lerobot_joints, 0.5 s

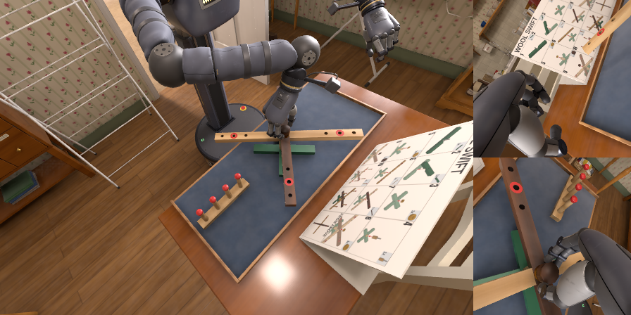R joints 81 21 -90 78 69 -106 148, 578 -142 133, 1 20 -98, -4 -98 -20, 30, tips 15 24 124, 24 69 126, 6 68 125, -10 43 56, -22 41 51. L joints 70 58 -80 101 57 -33 10, 629 220 185, 38 -1 -93, -71 65 -29, 22, tips 16 -21 107, 17 -72 108, 6 -43 74, -10 -40 66, -22 -39 59. Torso joints 678. Base. Camera 835 -472 659, -47 26 -85, 66 74 -14
{"right_j1.pos": 80.7, "right_j2.pos": 21.5, "right_j3.pos": -90.3, "right_j4.pos": 78.2, "right_j5.pos": 69.1, "right_j6.pos": -106.3, "right_j7.pos": 148.1, "right_grip.pos": 31, "right_thumb_x.pos": 14.9, "right_thumb_y.pos": 23.6, "right_thumb_z.pos": 124.4, "right_index_x.pos": 23.8, "right_index_y.pos": 68.8, "right_index_z.pos": 125.6, "right_middle_x.pos": 6.1, "right_middle_y.pos": 68.1, "right_middle_z.pos": 124.6, "right_ring_x.pos": -10.0, "right_ring_y.pos": 43.3, "right_ring_z.pos": 55.5, "right_little_x.pos": -21.8, "right_little_y.pos": 41.5, "right_little_z.pos": 50.5, "left_j1.pos": 70.1, "left_j2.pos": 58.2, "left_j3.pos": -79.5, "left_j4.pos": 101.4, "left_j5.pos": 56.6, "left_j6.pos": -32.8, "left_j7.pos": 10.0, "left_grip.pos": 23, "left_thumb_x.pos": 16.3, "left_thumb_y.pos": -20.8, "left_thumb_z.pos": 106.7, "left_index_x.pos": 16.5, "left_index_y.pos": -72.3, "left_index_z.pos": 108.0, "left_middle_x.pos": 6.1, "left_middle_y.pos": -43.4, "left_middle_z.pos": 74.0, "left_ring_x.pos": -10.3, "left_ring_y.pos": -40.4, "left_ring_z.pos": 66.1, "left_little_x.pos": -21.7, "left_little_y.pos": -39.2, "left_little_z.pos": 59.4, "t1.pos": 677.9, "forward.pos": 0.0, "left.pos": 0.0, "turn_left.pos": 0.0}

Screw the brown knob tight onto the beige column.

{"right_j1.pos": 84.3, "right_j2.pos": 32.0, "right_j3.pos": -96.2, "right_j4.pos": 93.9, "right_j5.pos": 59.1, "right_j6.pos": -84.6, "right_j7.pos": 99.6, "right_grip.pos": 38, "right_thumb_x.pos": 14.9, "right_thumb_y.pos": 21.1, "right_thumb_z.pos": 124.4, "right_index_x.pos": 23.7, "right_index_y.pos": 73.0, "right_index_z.pos": 125.7, "right_middle_x.pos": 6.1, "right_middle_y.pos": 72.0, "right_middle_z.pos": 125.5, "right_ring_x.pos": -9.9, "right_ring_y.pos": 41.0, "right_ring_z.pos": 61.8, "right_little_x.pos": -20.8, "right_little_y.pos": 39.2, "right_little_z.pos": 56.7, "left_j1.pos": 70.3, "left_j2.pos": 58.2, "left_j3.pos": -79.5, "left_j4.pos": 101.5, "left_j5.pos": 56.7, "left_j6.pos": -33.0, "left_j7.pos": 9.9, "left_grip.pos": 23, "left_thumb_x.pos": 16.2, "left_thumb_y.pos": -20.8, "left_thumb_z.pos": 106.7, "left_index_x.pos": 16.5, "left_index_y.pos": -72.3, "left_index_z.pos": 108.0, "left_middle_x.pos": 6.1, "left_middle_y.pos": -43.2, "left_middle_z.pos": 73.8, "left_ring_x.pos": -10.3, "left_ring_y.pos": -40.4, "left_ring_z.pos": 65.6, "left_little_x.pos": -21.4, "left_little_y.pos": -39.2, "left_little_z.pos": 59.4, "t1.pos": 676.6, "forward.pos": 0.0, "left.pos": 0.0, "turn_left.pos": 0.0}
